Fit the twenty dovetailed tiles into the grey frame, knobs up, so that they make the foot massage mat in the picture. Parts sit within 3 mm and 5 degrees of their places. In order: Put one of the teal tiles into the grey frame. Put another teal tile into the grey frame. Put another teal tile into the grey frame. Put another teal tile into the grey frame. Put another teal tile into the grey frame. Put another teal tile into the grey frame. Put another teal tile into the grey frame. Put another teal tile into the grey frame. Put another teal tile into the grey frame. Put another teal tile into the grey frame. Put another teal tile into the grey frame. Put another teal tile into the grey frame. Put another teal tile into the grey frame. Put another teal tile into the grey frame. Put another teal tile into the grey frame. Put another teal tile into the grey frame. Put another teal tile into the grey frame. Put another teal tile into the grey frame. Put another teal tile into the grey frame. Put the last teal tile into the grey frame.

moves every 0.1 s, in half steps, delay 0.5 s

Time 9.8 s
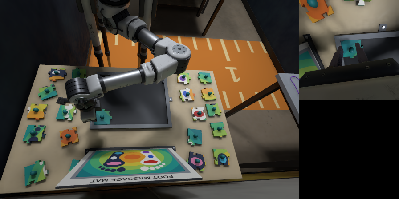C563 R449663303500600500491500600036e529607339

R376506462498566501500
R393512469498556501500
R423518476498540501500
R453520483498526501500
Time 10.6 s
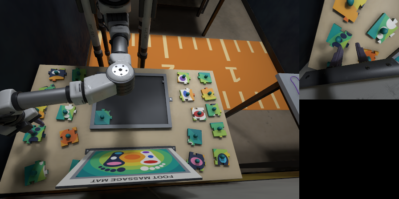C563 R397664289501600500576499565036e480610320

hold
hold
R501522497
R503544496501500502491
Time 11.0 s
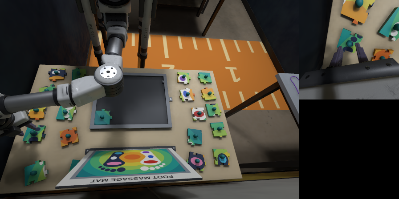C563 R392666287500600500581500559036e478611319

R503546496
R501530497500500500500
hold
hold
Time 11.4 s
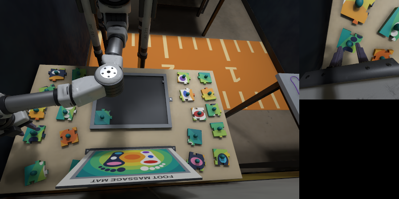C563 R393667287500600499581500559036e478612319

R500500500
R500500500500500500473
hold
hold
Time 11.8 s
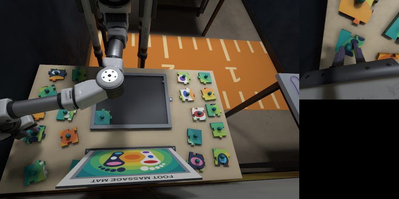C563 R393674287500600500581500559027e478615319

hold
hold
hold
R503476501
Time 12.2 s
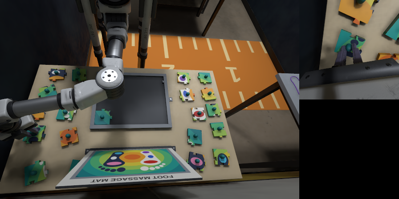C563 R393674287500600500581500559017e478615319

R511450504500496500500
R539430511500480500500
R573432519500460500500e572472510
R607452525502444499500e607480520
R624478529502434499500
R633496533502428499500
R636500534502428499500
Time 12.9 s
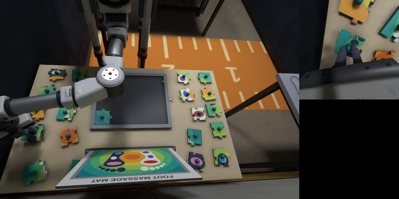C563 R398665288500600499575501566017e481611320

R636500534502428499500
R636500534502428499500
R634500535502428499500
R634500535502428499500
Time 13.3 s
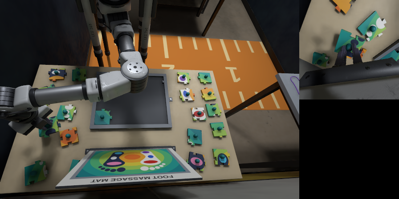C563 R419660293500600499544501590017e505608325

R635502533502428499500
R632506532500430500500
R613520528500438500500
R588532523502452499500e551516570
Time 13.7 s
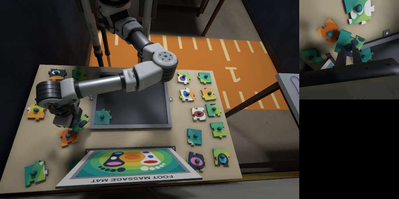C563 R446660300500600500496500600017e529606339

R555540515502470499500e531524543
R529536508502484499500
R511522504
R503508501
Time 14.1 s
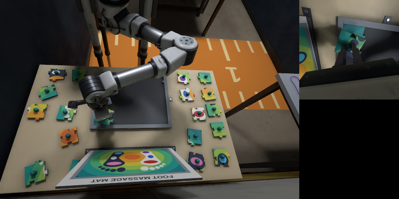C563 R472662306499600499450500587017e547605359

hold
hold
R500504500
R503508501
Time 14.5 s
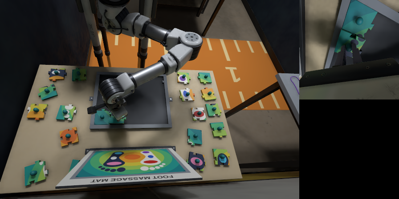C563 R480669308500600500438500578017e551609365

R503514501
R502518499
hold
R500506500
hold
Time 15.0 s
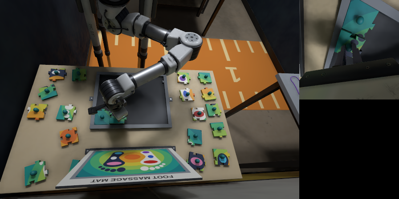C563 R480669308500600500438500579017e551609365

hold
hold
R500506500
R500512500500500500510
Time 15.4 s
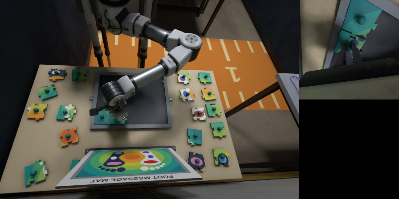C563 R480672308500600500438500579017e551611365

hold
hold
R499502498
R499496498500500500509
R504476500
